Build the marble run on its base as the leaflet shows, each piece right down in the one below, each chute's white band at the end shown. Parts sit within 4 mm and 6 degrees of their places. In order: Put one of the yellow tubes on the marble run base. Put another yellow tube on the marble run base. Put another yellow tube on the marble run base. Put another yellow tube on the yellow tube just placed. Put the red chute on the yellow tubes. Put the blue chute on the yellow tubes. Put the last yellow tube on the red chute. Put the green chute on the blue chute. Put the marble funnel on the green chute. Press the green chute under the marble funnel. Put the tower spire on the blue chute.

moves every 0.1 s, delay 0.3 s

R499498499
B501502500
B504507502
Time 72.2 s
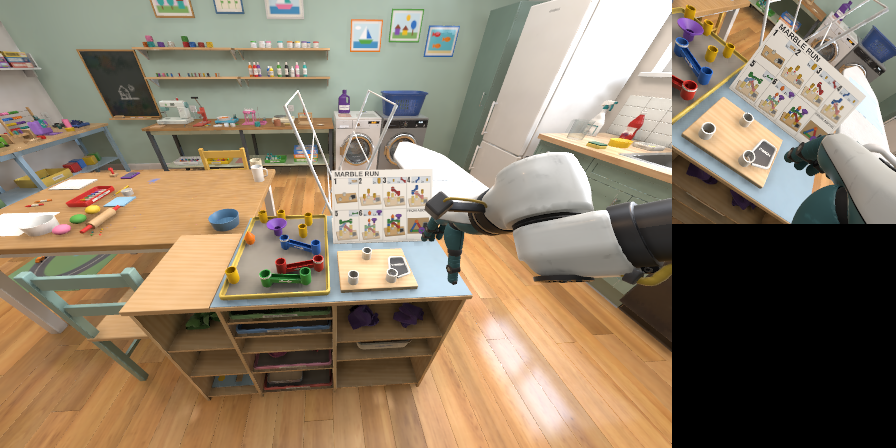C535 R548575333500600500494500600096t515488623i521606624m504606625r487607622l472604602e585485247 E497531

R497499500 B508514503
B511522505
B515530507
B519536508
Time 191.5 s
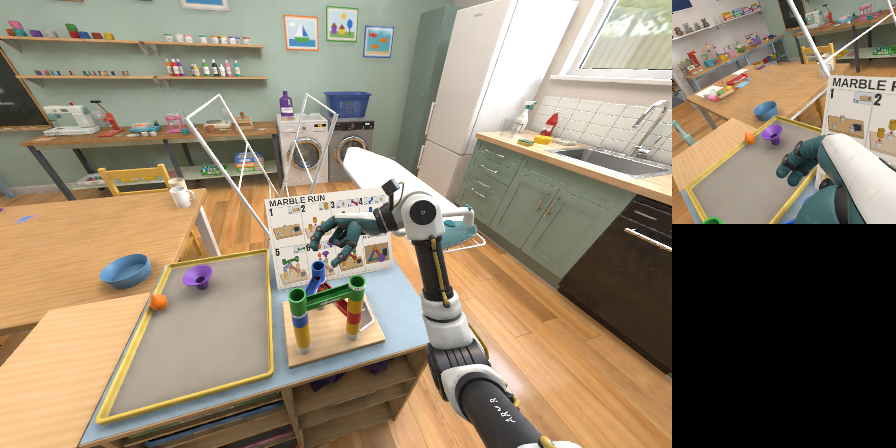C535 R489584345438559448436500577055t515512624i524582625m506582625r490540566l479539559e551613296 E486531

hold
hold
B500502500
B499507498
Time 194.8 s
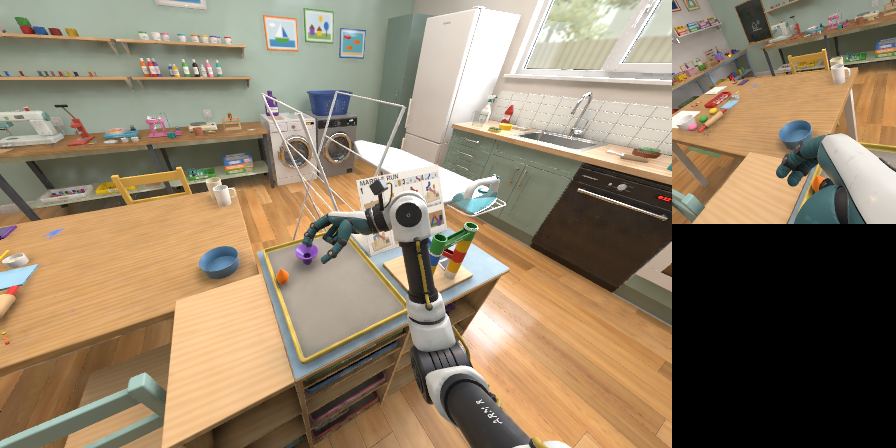C535 R487585347436559451439500580055t515512624i524582625m506582625r490540566l479539559e548614296 E486531

R501505507500505500500
R505513518500511500500
R509524532500517500500
R511530542500519500500
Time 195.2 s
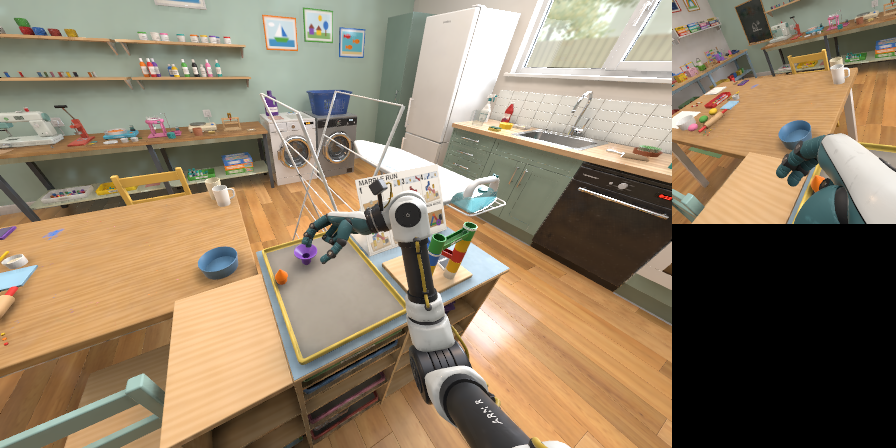C535 R486585347436559451440500580055t515512624i524582625m506582625r490540566l479539559e547614296 E486531

R511535548500519500500
R511538550500518500500
R510539550500518501500
R509539549500518501500
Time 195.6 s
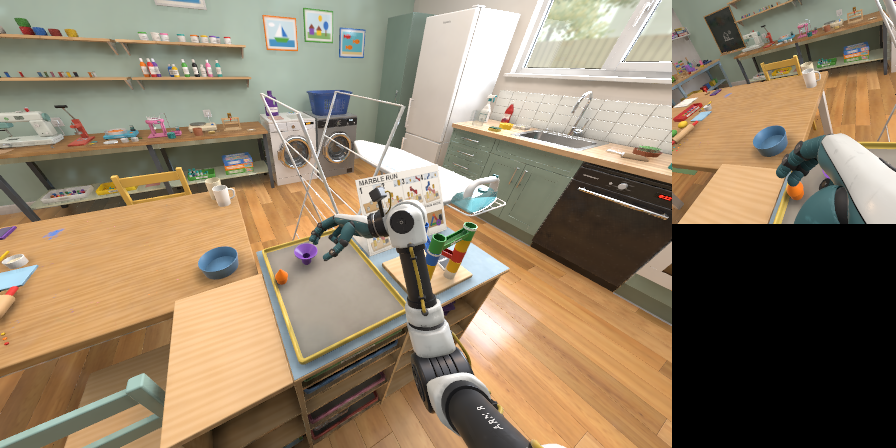C535 R490594361427559465458500591055t515512624i524582625m506582625r490540566l479539559e548617293 E486531

R508539548501519500500
R506538545501518500500
R503536539501516500500
R501534532500515500500
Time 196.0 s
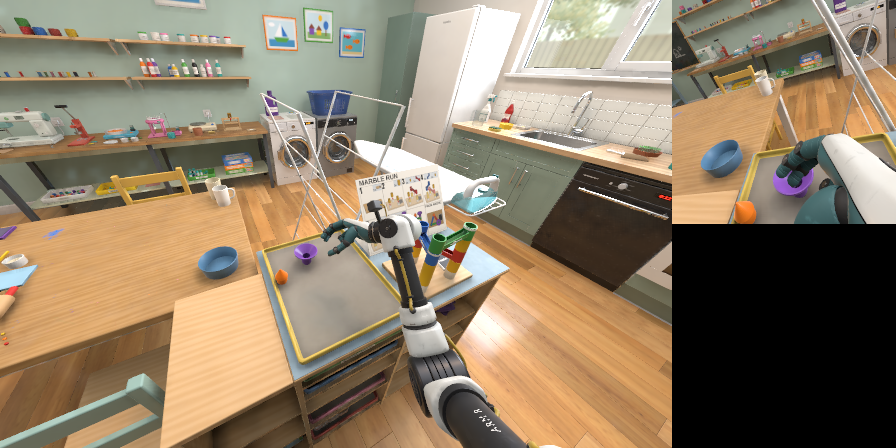C535 R493610381420557483479501598055t515512624i524582625m506582625r490540566l479539559e545617293 E486531

R497528522500513500500
R494521512501510500500
R494511505
hold
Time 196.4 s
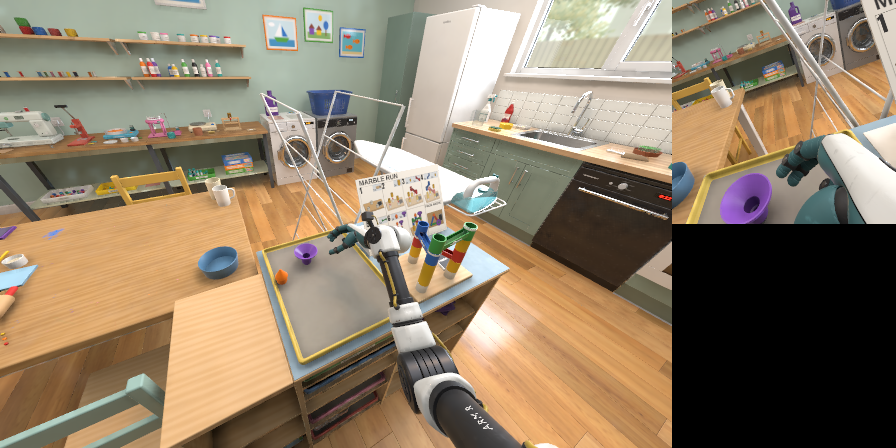C535 R495624396418557499499501600055t515512624i524582625m506582625r490540566l479539559e539617293 E486531

hold
hold
R494507499
R488516500
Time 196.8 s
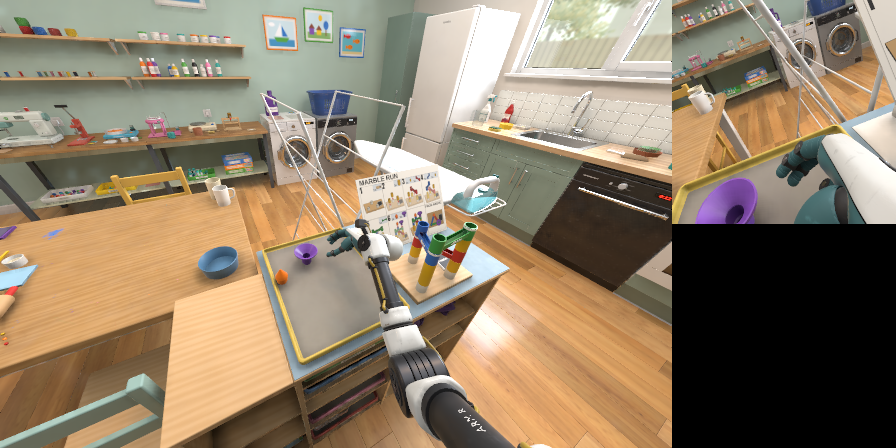C535 R494628399418557505506500600055t515512624i524582625m506582625r490540566l479539559e537618293 E486531

R482524500
R478524501
R473523501
R470519501500501500500
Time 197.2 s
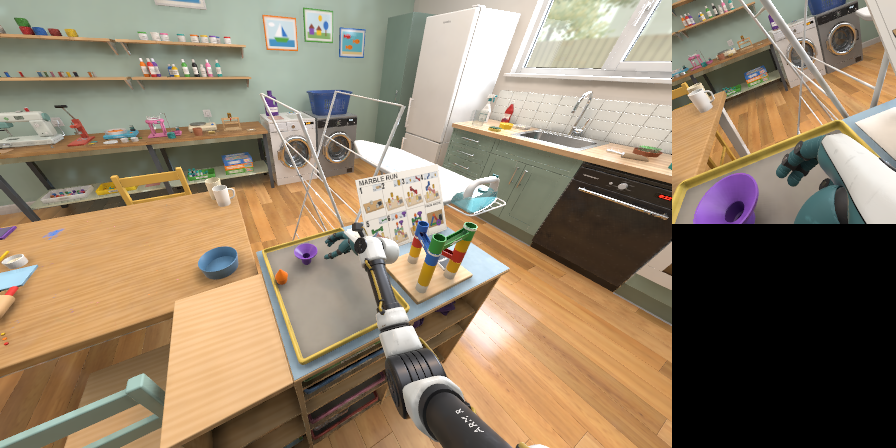C535 R489635399418557505506500600055t515512624i524582625m506582625r490540566l479539559e534618292 E486531

R469514501
R470509500
R475504500
R482501500
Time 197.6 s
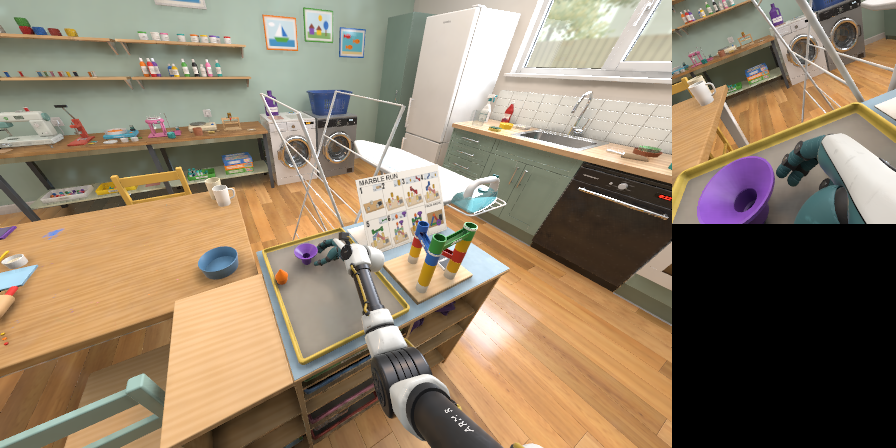C535 R480642400418557505506500600055t515512624i524582625m506582625r490540566l479539559e527616292 E486531

R491500500
hold
hold
hold
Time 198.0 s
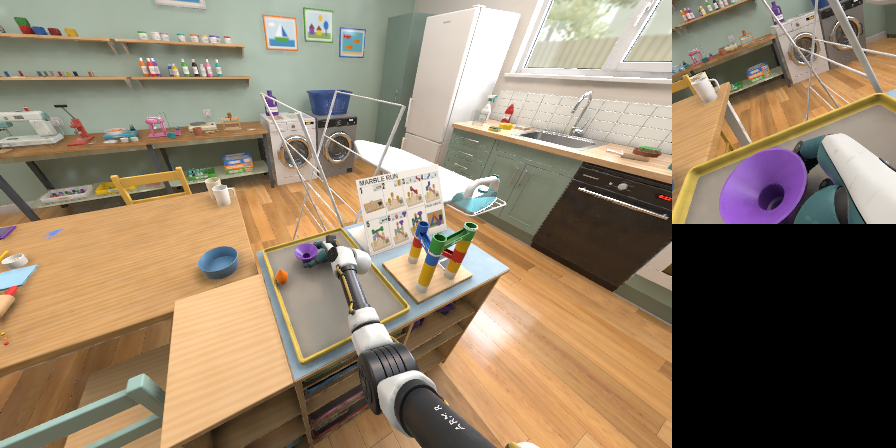C535 R473644400418557505506500600055t515512624i524582625m506582625r490540566l479539559e522614293 E486531

Rt500505500i500495500m500495500
hold
Rt500505500i500495500m500495500
Rt500504500i500495500m500495500
Rt500504500m500495500
Rt500504500i500496500m500495500
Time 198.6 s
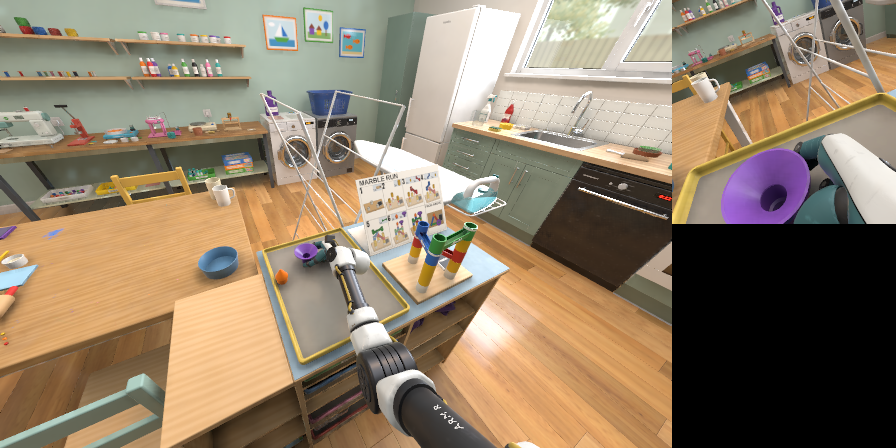C535 R472644400418557505506500600047t515515624i524578625m506578625r490540566l479539559e522614293 E486531

Rt500504500i500496500m500495500
Rt500504500i500496500m500495500
Rt500504500i500496500m500495500
Rt500499500i500496500m500499500
